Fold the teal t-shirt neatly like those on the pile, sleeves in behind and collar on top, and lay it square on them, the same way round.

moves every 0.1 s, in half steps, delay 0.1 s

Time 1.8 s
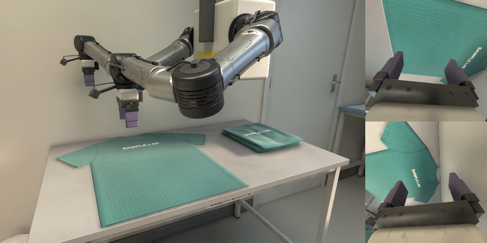C516 R389536529500600500459500591094e452522488 L455555435500600500459500591094e507518373

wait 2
R500502500e502498501 L500502500e502496501
Re504494501 Le503492502
Re506492502 Le505488503
Re508490503 Le505486503
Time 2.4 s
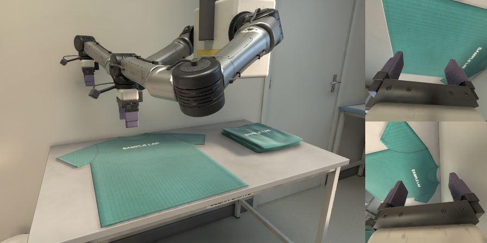C516 R389536529500600500459500591094e453521488 L455556435500600500459500591094e508517373

Re509488504 Le507482504
Re511484505 Le507480504
Re511482505 Le507478504
Re511482505 Le507478504
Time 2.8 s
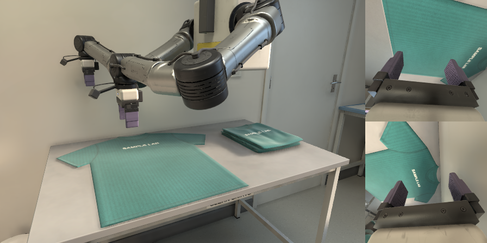C516 R389537529500600500459500591094e455519489 L455556435500600500459500591094e509514374

Re511480505 Le507478504
Re511480505 Le507478504
Re511480505 Le507478504
R500500500e509482504 Le506480506
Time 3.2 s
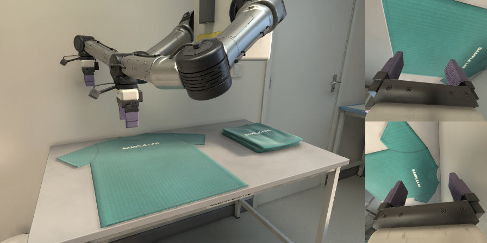C516 R389537529500600500459500591094e457514490 L455556435500600500459500591094e510509375

Re508484503 Le505484503
Re506488502 L500498500e503488502
R500498500 Le502492501
L500498500
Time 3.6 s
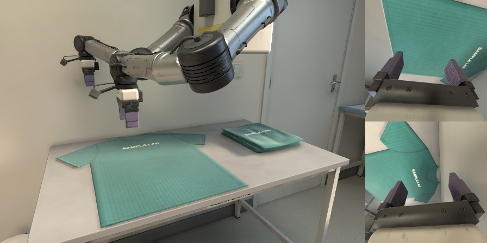C516 R389537529500600500459500591094e459511490 L455556435500600500459500591094e511505376

hold
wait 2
R500500500 L500500500
Re502496501 Le502496501
Re503490502 Le503490502
